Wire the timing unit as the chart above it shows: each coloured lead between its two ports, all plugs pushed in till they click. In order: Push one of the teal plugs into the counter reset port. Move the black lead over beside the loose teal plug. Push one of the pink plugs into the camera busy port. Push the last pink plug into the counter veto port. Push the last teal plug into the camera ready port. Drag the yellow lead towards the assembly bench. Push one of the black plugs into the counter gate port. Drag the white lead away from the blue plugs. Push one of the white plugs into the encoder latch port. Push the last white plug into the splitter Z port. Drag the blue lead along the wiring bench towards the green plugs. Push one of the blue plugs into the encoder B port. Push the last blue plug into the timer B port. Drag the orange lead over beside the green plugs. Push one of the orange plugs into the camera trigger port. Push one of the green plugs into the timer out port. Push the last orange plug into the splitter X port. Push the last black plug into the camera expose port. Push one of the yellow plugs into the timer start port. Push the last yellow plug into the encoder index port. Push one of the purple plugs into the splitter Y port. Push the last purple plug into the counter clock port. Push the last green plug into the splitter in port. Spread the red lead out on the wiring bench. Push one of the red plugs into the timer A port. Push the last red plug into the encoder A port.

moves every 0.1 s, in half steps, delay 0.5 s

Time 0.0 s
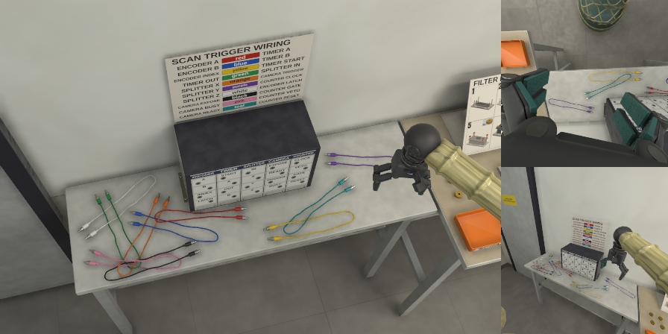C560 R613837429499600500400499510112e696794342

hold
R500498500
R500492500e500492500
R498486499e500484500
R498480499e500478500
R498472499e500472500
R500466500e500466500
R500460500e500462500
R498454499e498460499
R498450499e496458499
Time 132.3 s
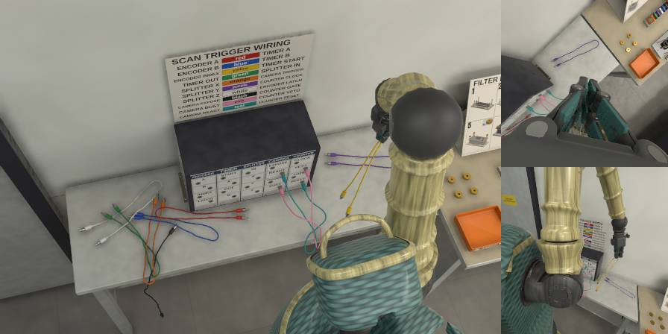C560 R606826465518597517571500429003e576683375

hold
hold
hold
hold
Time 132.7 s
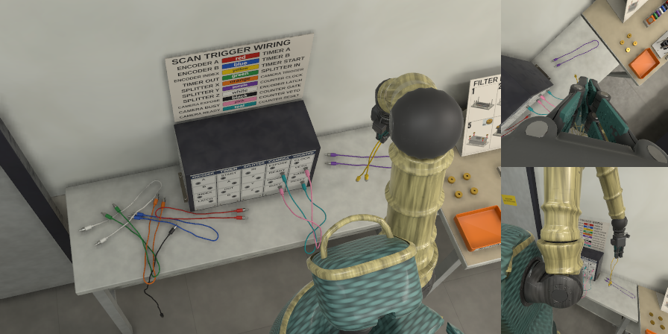C560 R606826465518597517571500429003e576683375

hold
hold
hold
hold
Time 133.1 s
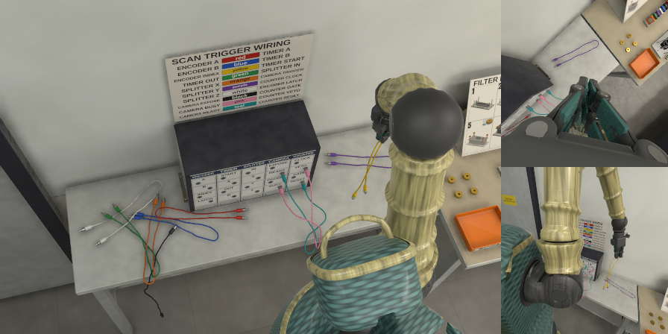C560 R606826465518597517571500429003e576683375

hold
hold
hold
hold
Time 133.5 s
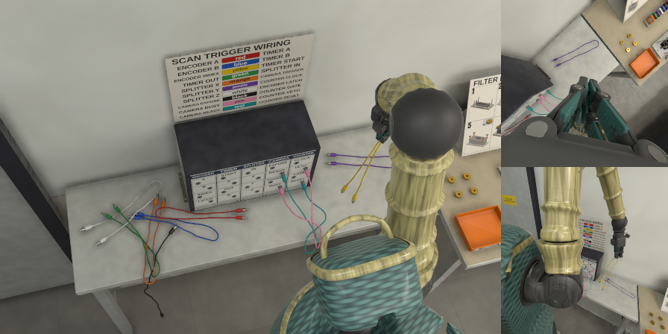C560 R606826465518597517571500429003e576683375

hold
hold
hold
hold
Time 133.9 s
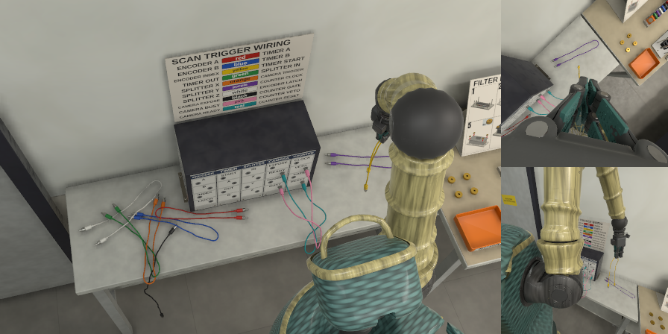C560 R606826465518597517571500429003e576683375

hold
hold
hold
hold
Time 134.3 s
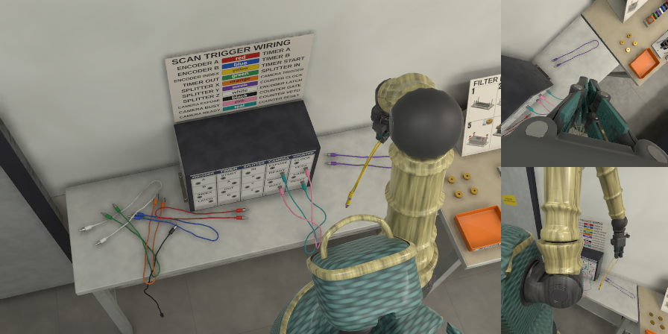C560 R606826465518597517571500429003e576683375

hold
hold
hold
hold
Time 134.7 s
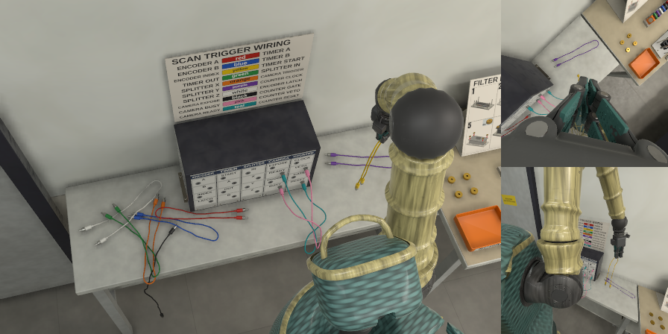C560 R606826465518597517571500429003e576683375

hold
hold
hold
hold
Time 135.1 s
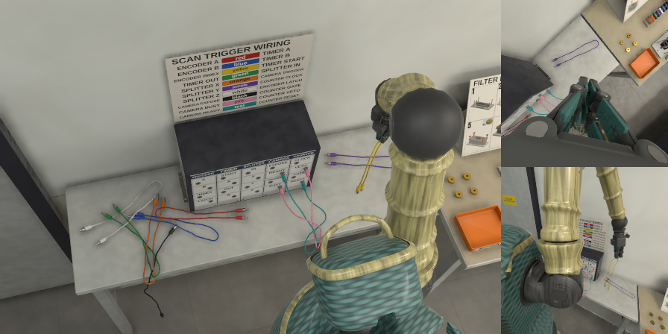C560 R606826465518597517571500429003e576683375

hold
hold
hold
hold
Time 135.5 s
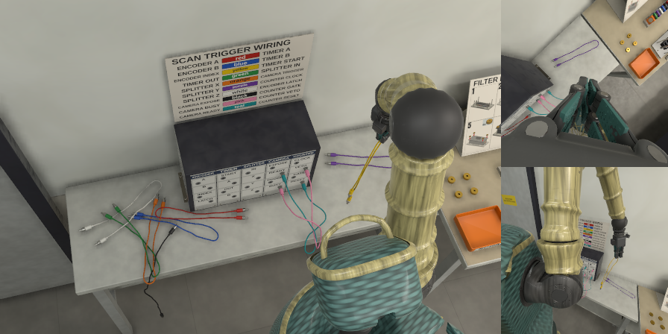C560 R606826465518597517571500429003e576683375

hold
hold
hold
hold
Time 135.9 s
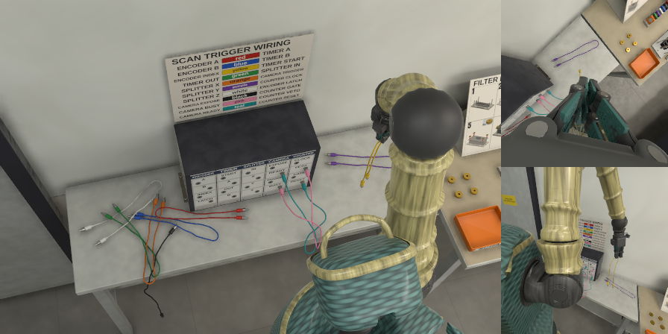C560 R606826465518597517571500429003e576683375

hold
hold
hold
hold
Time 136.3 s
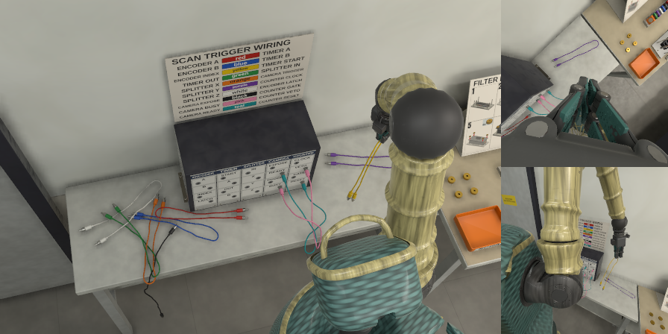C560 R606826465518597517571500429003e576683375

hold
hold
hold
hold
